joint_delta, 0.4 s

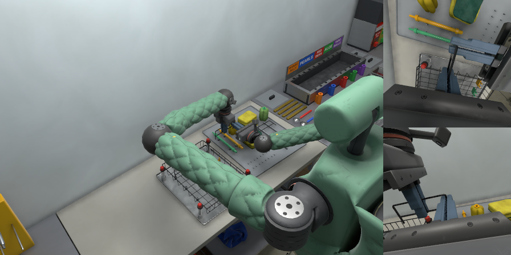R joints 37 51 -68 120 -40 -63 94, 767 -208 1003, 100 1 0, 1 -100 -1, 3. L joints 90 12 -104 89 89 -76 -12, 768 -145 991, 0 0 -100, -100 -2 0, 3. Torso joints 788. Base. Camera -216 740 2171, 62 -43 -66, -61 -79 -6

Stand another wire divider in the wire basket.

R500500500500501500500521 L500500500501500500497497 B500500500
